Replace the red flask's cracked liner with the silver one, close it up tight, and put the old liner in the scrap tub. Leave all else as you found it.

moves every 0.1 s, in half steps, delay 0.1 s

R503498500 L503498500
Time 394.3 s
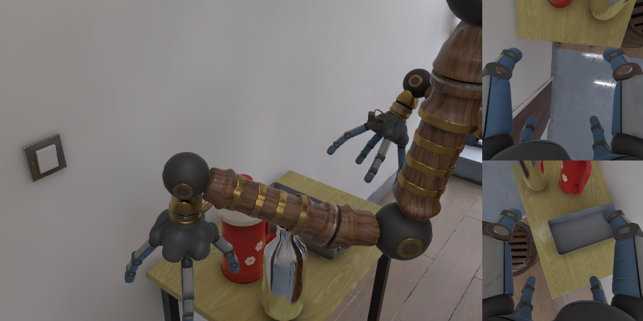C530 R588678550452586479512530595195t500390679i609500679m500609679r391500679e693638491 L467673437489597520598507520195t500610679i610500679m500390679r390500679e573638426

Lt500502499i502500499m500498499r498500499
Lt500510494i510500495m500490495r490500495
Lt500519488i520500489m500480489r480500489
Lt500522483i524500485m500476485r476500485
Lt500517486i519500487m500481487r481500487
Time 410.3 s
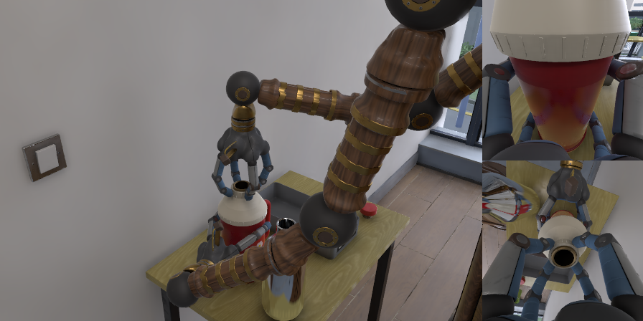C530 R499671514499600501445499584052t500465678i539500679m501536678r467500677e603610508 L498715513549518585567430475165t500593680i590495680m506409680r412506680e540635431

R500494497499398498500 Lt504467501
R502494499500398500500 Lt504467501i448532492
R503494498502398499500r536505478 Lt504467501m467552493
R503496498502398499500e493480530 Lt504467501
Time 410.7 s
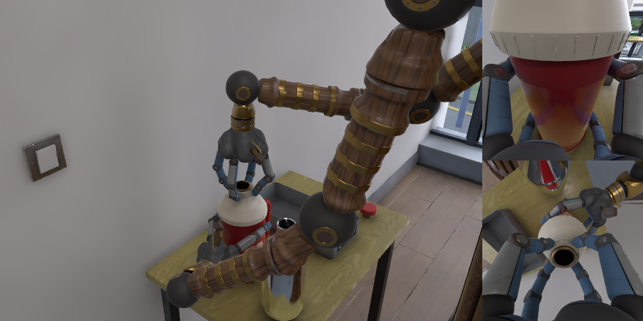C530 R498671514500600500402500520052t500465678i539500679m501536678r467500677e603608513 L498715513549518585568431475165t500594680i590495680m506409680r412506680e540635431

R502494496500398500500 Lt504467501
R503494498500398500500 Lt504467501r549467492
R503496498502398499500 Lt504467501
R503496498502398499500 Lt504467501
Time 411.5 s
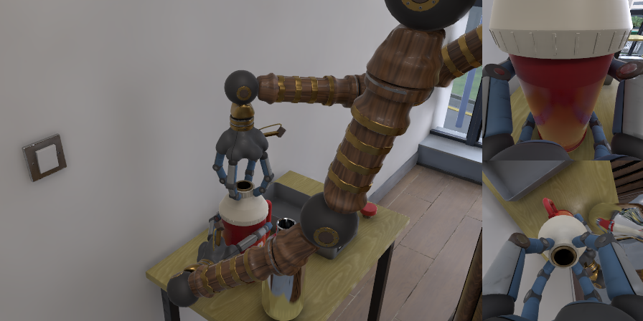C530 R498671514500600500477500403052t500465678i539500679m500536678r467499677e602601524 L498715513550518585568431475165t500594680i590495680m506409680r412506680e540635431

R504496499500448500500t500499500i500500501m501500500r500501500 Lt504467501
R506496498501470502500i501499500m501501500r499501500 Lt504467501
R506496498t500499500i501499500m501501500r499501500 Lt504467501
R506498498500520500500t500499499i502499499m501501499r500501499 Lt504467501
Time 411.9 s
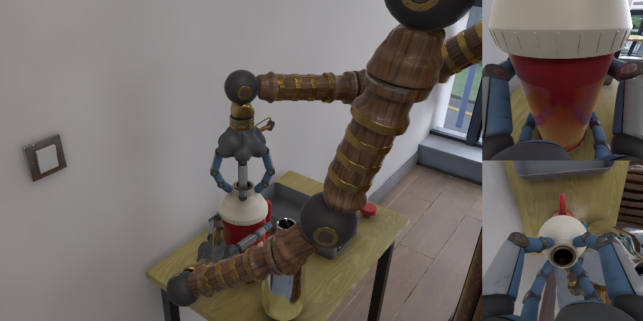C530 R498670514500600500503500400057t500462678i540500679m500539678r463499678e602600526 L498715513550518585568431475165t500594680i590495680m506409680r412506680e540635431

R504498499500554500500t500498499i504500500m500503500r499501499e495502491 Lt504467501
R503498498500580500500t500493500i506500500m500507500r493501500 Lt504467501
R503498498500594500500t500492501m500507501r491500501 Lt504467501
R503500498500600500500t500495501 Lt504467501
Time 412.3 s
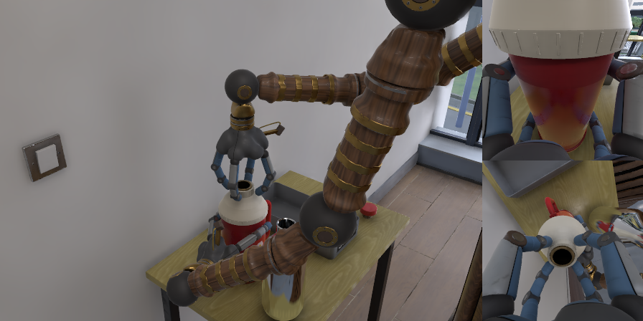C530 R498670513500600500450500413069t500455678i545500679m500544678r457500678e602602522 L498715513550518585568431475165t500594680i590495680m506409680r412506680e540635431

R503498500500602500500r496500501 Lt504467501
R503500500500602500500 Lt504467501
R503498500501602502500 Lt504467501
R503498498501600502500 Lt504467501
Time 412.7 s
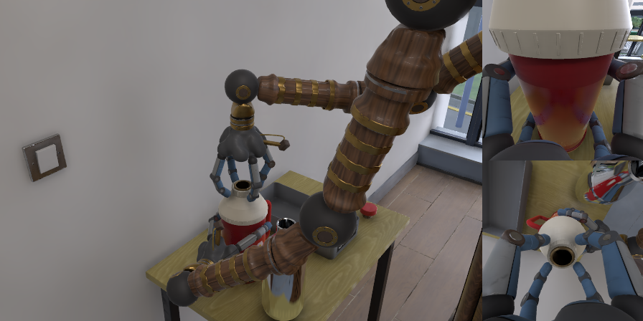C530 R498670514500600500403500475073t500454679i546500679m500546679r453500679e603606516 L498715513550518585568431475165t500594680i590495680m506409680r412506680e540635431

R503498498500600500500 Lt504467501
R502498499500602500500 Lt504467501
R502500499500602500500e494504482 Lt504467501
R504500499500600500500 Lt504467501
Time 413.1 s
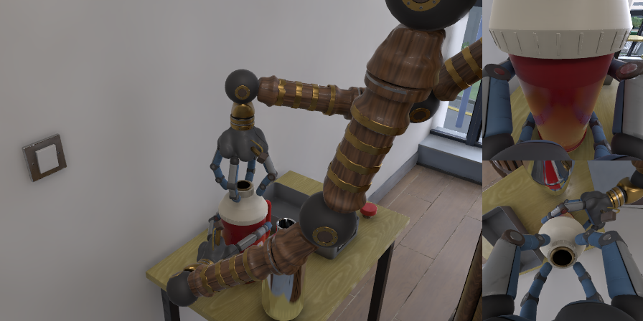C530 R498670513500600500414500552073t500454679i546500679m500546679r453500679e602608511 L498715513550518585568431475165t500594680i590495680m506409680r412506680e540635431

R503498500500600500500 Lt504467501
R502498499500600500500 Lt504467501
R503498498503602500500 Lt504467501
R503498498503602500500 Lt504467501
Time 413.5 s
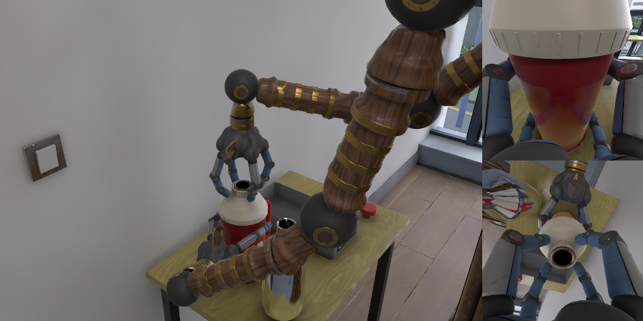C530 R498670514500600500476500597073t500454679i546500679m500546679r453500679e602610505 L498715513550518585568431475165t500594680i590495680m506409680r412506680e540635431

R503498500500600500500 Lt504467501
R503498500500600500500 Lt504467501
R504498499501600502500 Lt504467501
R503498498501600502500t500501500i498500500m500498500r502500500 Lt504467501
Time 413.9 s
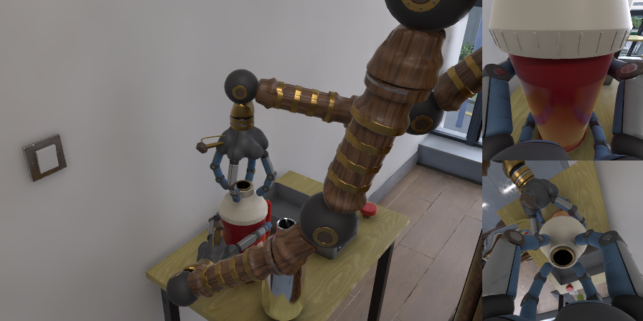C530 R498670514500600500552500585073t500454679i546500679m500546679r453500679e601611500 L498715513550518585568431475165t500594680i590495680m506409680r412506680e540635431

R503500498500588500500t500507500i493500500m500493500r507500500 Lt504467501
R502498499500570500500t500512500i488500500m500488500r512500500e494496492 Lt504467501
R503498500502542499500t500512500i488500500m500488500r512500500 Lt504467501
Rt500511500i488500500m500489500r512500500 Lt504467501
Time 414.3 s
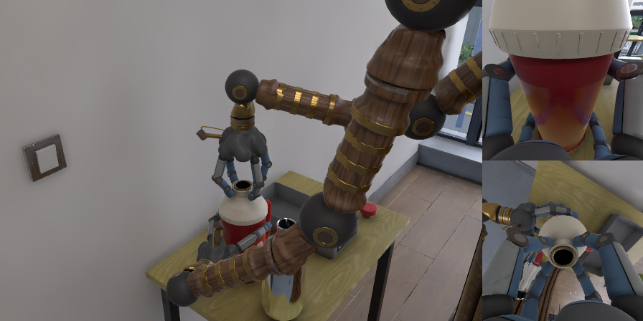C530 R498670514500600500588500547055t500463679i539499680m501538680r463500679e601611497 L498715513550518585568431475165t500594680i590495680m506409680r412506680e540635431

Rt500508496i486501494m499486494r511500495 Lt504467501
Rt500520488i469501482m499469482r528500484 Lt504467501
Rt500529482i457501472m499457472r539500474 Lt504467501
R502498499500486503500t500530482i457501472m500457472r540500474 Lt504467501
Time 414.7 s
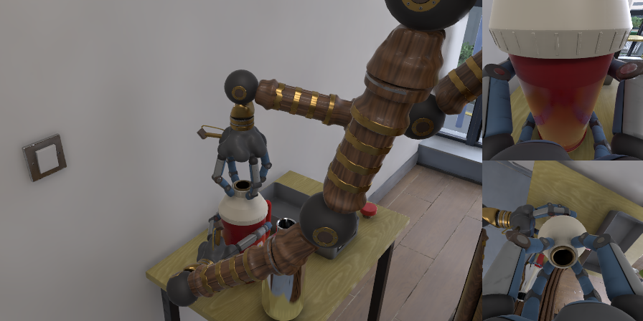C530 R498670514501600500589499546052t500464678i537499679m500536679r465500678e601611497 L498715513550518585568431475165t500594680i590495680m506409680r412506680e540635431

R502496499500468503500 Lt504467501
R503496498500446500500i457500473 Lt504467501
R502494499500426500500 Lt504467501
R502494499500410500500 Lt504467501
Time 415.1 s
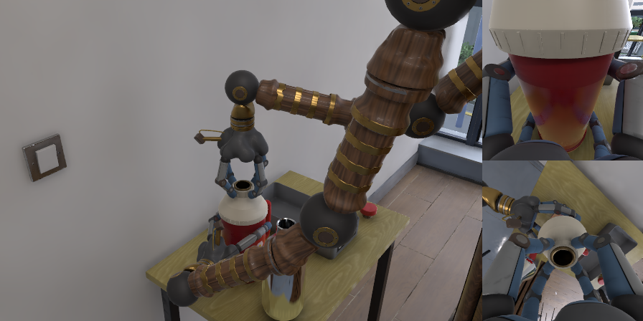C530 R498670514500600500563500577052t500465678i536500678m500536678r465500678e601611499 L498715513550518585568431475165t500594680i590495680m506409680r412506680e540635431

R504494499500402500500 Lt504467501
R504494499498400501500 Lt504467501
R503494500498398501500 Lt504467501
R502494499500398500500 Lt504467501
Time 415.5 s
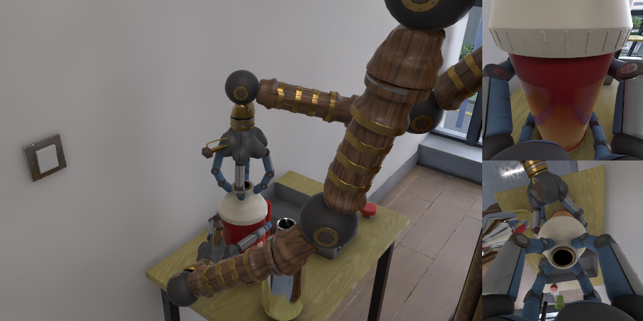C530 R498670514500600500491500600052t500465678i536500678m500536678r465500678e602611504 L498715513550518585568431475165t500593680i590495680m506409680r412506680e540635431

R503494498500398500500 Lt504467501
R503494498500398500500m502457472r540501475e497486532 Lt504467501
R502494499499398498500 Lt504467501
R503496500497398500500 Lt504467501
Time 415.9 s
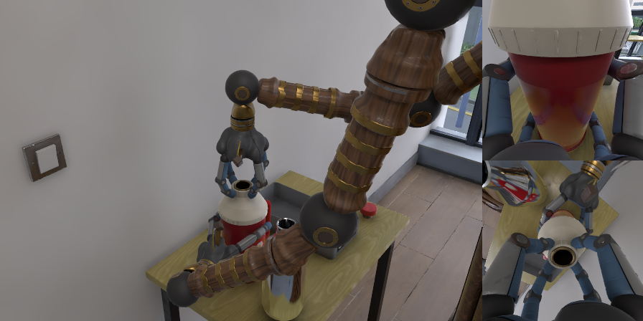C530 R498670514500600501423499564052t500465678i536500678m500536678r465500678e602609510 L498715513550518585568431475165t500593680i590495680m506409680r412506680e540635431

R504496499497398500500 Lt504467501
R503494498500400500500 Lt504467501
R503494498500400500500 Lt504467501
R503494498499398498500 Lt504467501
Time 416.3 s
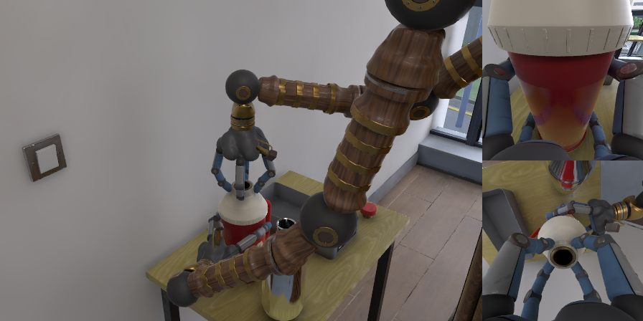C530 R498670514500600501400500491052t500465678i536500678m500536678r465500678e603607515 L498715513550518585568431475165t500594680i590495680m506409680r412506680e540635431

R503494498499398498500 Lt504467501
R503496498500398500500 Lt504467501
R504496499500398500500 Lt504467501
R504494499500400500500e492476529 Lt504467501
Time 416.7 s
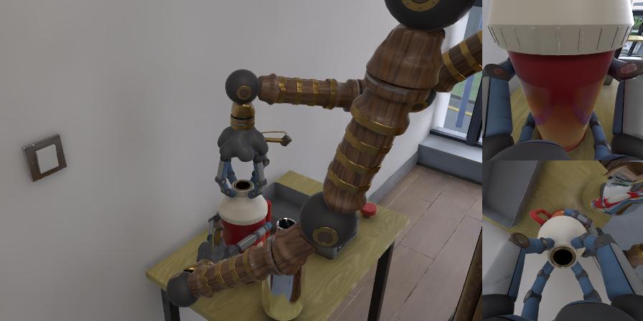C530 R498670514500600500437500422051t500465678i536500678m500536678r465500678e603604521 L498715513550518585568431475165t500594680i590495680m506409680r412506680e540635431

R503494498500406500500 Lt504467501
R503496498499414498500t500522489i466500481m503466481r532502483 Lt504467501
R503496498499434498500t500508497i488500495m501487495r512501495 Lt504467501
R504496499500454500500t500499500i500501500m500501500r500500501 Lt504467501
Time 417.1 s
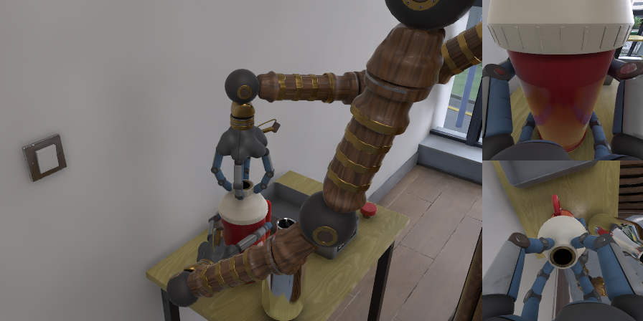C530 R498670514500600500496500400053t500464678i537500679m500536678r464499678e602600526 L498715513550518585568431475165t500594680i590495680m506409680r412506680e540635431

R504496499500476500500i501500500m500501500r499500500 Lt504467501
R504496499500498500500t500499500i501500500m500502500r499501500 Lt504467501
R503498498500532500500t500499499i502500499r499501499 Lt504467501
R503498498500562500500t500495499i506500499m501506499r495501499 Lt504467501
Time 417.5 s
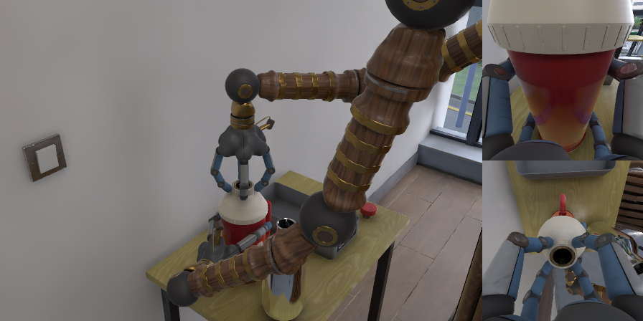C530 R498669514500600500496500400058t500461678i539500679m499538679r461500679e602600526 L498715513550518585568431475165t500594680i590495680m506409680r412506680e540635431

R504498499500582500500t500491500i508500500m501508500r491500500 Lt504467501
R503498500500596500500t500492500r491500500 Lt504467501
R502500499500602500500t500497501r495500501 Lt504467501
R502500499500602500500r499500500 Lt504467501
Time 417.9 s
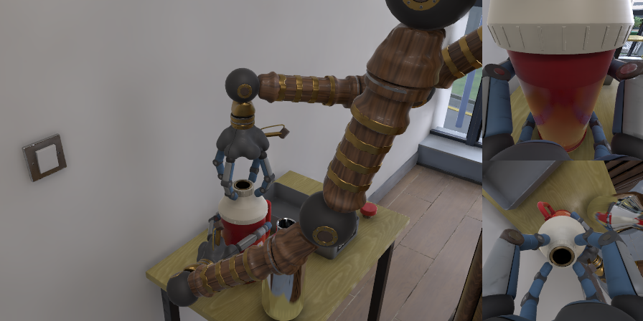C530 R498669514500600500439500421073t500452678i546500679m500545679r453500678e603603522 L498715513550518585568431475165t500593680i590495680m506409680r412506680e540635431

R504500499502600499500e495508481 Lt504467501
R503498500502600499500r501500500 Lt504467501
R503498500500602500500 Lt504467501
R502498499501602502500 Lt504467501
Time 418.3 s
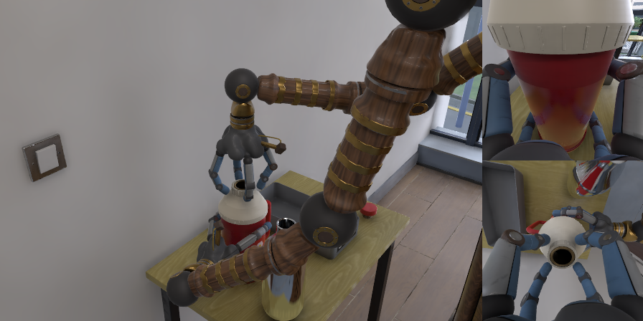C530 R498669514500600500400500497073t500453679i546500679m500546679r453500679e603606515 L498715513550518585568431475165t500593680i590495680m506409680r412506680e540635431

R502498499501600502500 Lt504467501
R503498498500600500500 Lt504467501
R504498499500600500500 Lt504467501
R503498500500600500500 Lt504467501
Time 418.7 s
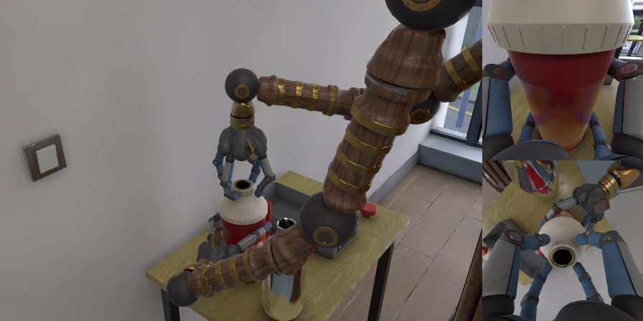C530 R498669513500600500427500569073t500453679i546500679m500546679r453500679e602609509 L498715513550518585568431475165t500593680i590495680m506409680r412506680e540635431

R502500499500602500500 Lt504467501
R503500498502602499500 Lt504467501
R504498499503600500500 Lt504467501
R503496500501600502500e496502485 Lt504467501
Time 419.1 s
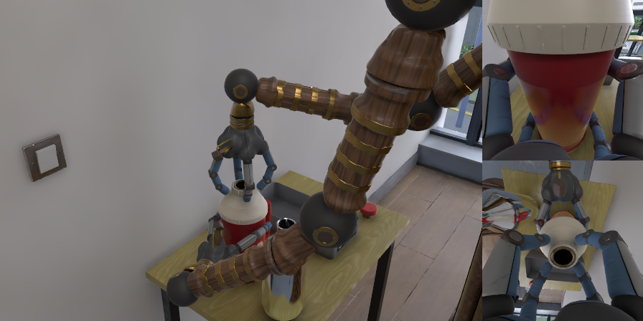C530 R498669514500600500498500600073t500453679i546500679m500546679r453500679e602610503 L498715513550518585568431475165t500594680i590495680m506409680r412506680e540635431

R502498499500602500500 Lt504467501
R503498500500602500500 Lt504467501
R503500498501596502500t500503500i497500500m500497500r503500500 Lt504467501
R503500498501582502500t500509500i492500500m500491500r509500500 Lt504467501
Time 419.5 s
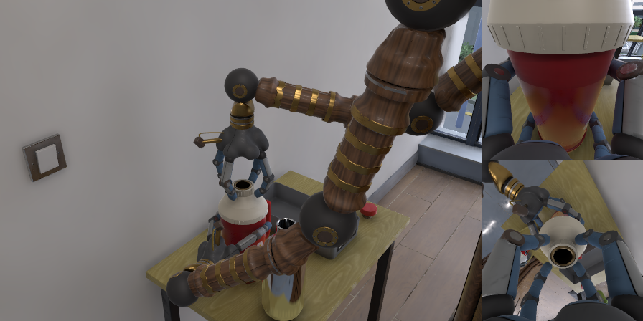C530 R498669514500600500569500572072t500454679i546500679m500546679r454500679e601611499 L498715513550518585568431475165t500593680i590495680m506409680r412506680e540635431

R503498498500562500500t500512500i489500500m500488500r512500500 Lt504467501
R503496500500532500500t500512500i488500500m500488500r512500500 Lt504467501
Rt500505500i499500500m500496500r505500500 Lt504467501
Rt500512494i482501492m500482491r516500492 Lt504467501
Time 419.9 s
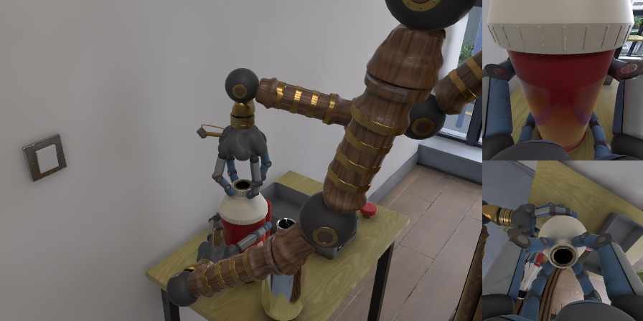C530 R498669513500600500587500549055t500463680i539499680m500538680r463500680e601611497 L498715513550518585568431475165t500593680i590495680m506409680r412506680e540635431

Rt500524486i465501480m500465479r533500480 Lt504467501
R503498500500496500500t500531481i456501472m500456471r542500473 Lt504467501
R502496499500484500500m500457473r540500474 Lt504467501
R502496499501466502500i458501474m500458473r540501475 Lt504467501
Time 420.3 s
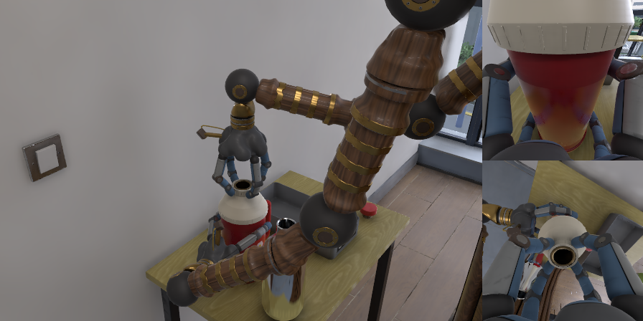C530 R498670513500600500584500554052t500465678i537500678m500536678r465500678e601611497 L498715513550518585568431475165t500594680i590495680m506409680r412506680e540635431

R503496500501442502500 Lt504467501
R503494500500424500500t500529483 Lt504467501
R502494499500412500500 Lt504467501
R503494500500406500500 Lt504467501
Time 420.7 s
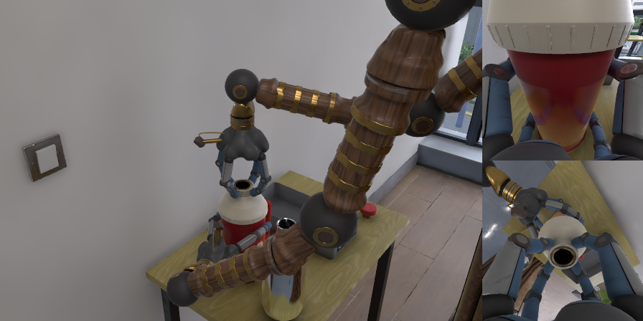C530 R498670514500600500543500590052t500465678i537500678m500536678r465500678e601611501 L498715513550518585568431475165t500593680i590495680m506409680r412506680e540635431

R504494499500402500500 Lt504467501
R503494498500400500500e500490530 Lt504467501
R502494499498400501500 Lt504467501
R502494499498402501500 Lt504467501
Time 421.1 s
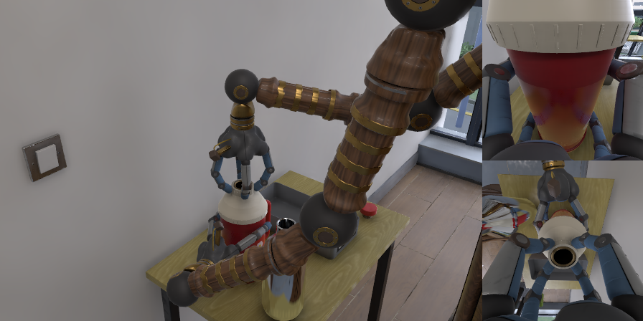C530 R498670514500600500468500595052t500465678i537500678m500536678r465500678e602610506 L498715513550518585568431475165t500593680i590495680m506409680r412506680e540635431

R502494499500402500500 Lt504467501
R503494498500400500500i458499474m501457473 Lt504467501
R503496498498400501500 Lt504467501
R502496499497402500500 Lt504467501
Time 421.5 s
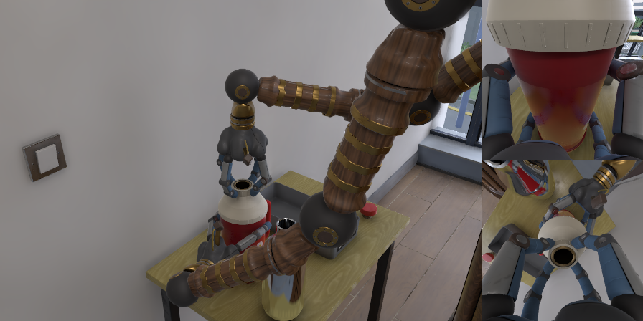C530 R498669514500600501411499546052t500465678i537500678m500536678r465500678e603609511 L498715513550518585568431475165t500593680i590495680m506409680r412506680e540635431

R502496499499402498500 Lt504467501
R503496498500402500500 Lt504467501
R503496498500402500500e498482530 Lt504467501
R503496498499400498500 Lt504467501
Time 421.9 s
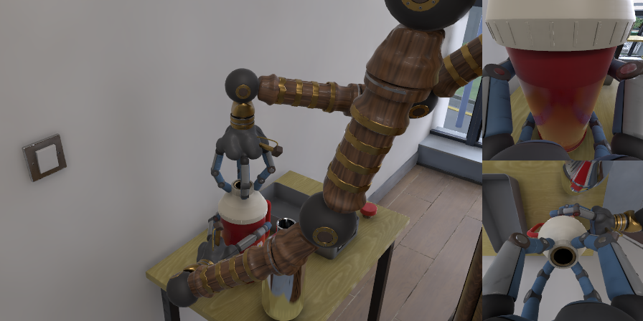C530 R498669514500600501404500472052t500465678i537500678m500536678r465500678e603606517 L498715513550518585568431475165t500593680i590495680m506409680r412506680e540635431

R504496499499400498500 Lt504467501
R504496499500402500500 Lt504467501
R503496498500402500500 Lt504467501
R505496496499402498500 Lt504467501
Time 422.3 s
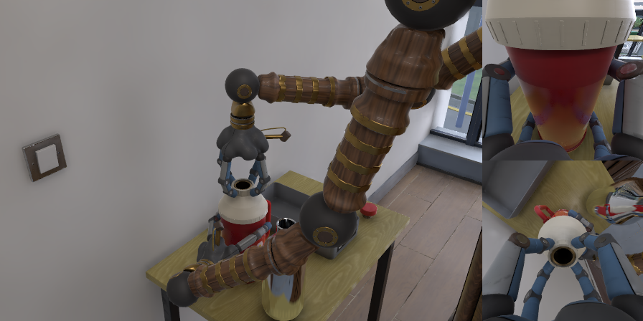C530 R498669514500600501450500413052t500465678i537500678m500536678r465500678e603602523 L498715513550518585568431475165t500593680i590495680m506409680r412506680e540635431

R505496496499410498500 Lt504467501
R504496499500422500500 Lt504467501
R504496499500440500500m502457473 Lt504467501
R504494499500460500500 Lt504467501
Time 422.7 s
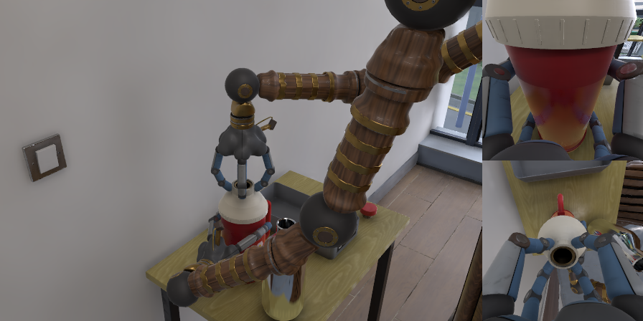C530 R498669514500600500508500400052t500465677i537499678m501536678r466500677e602600527 L498715513550518585568431475165t500593680i590495680m506409680r412506680e540635431

R504494499500482500500 Lt504467501
R504492499499496498500 Lt504467501
R503490498 Lt504467501
R503488498500500500500 Lt504467501
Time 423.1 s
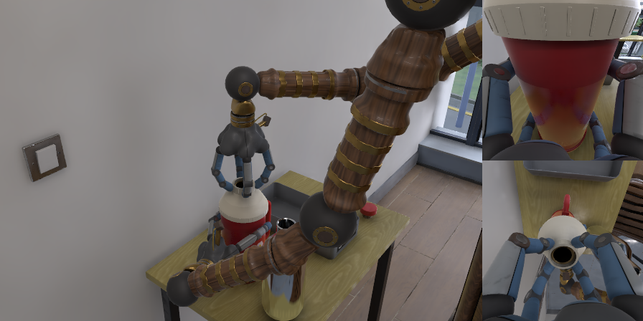C530 R498668513500600500517500401052t500465677i537499678m501536678r466500677e602599527 L498715513550518585568431475165t500593680i590495680m506409680r412506680e540635431

Lt504467501
R503496500 Lt504467501
Lt504467501
Rt500529484i458502474m500457472r539500476 Lt504467501
R502494499 Lt504467501
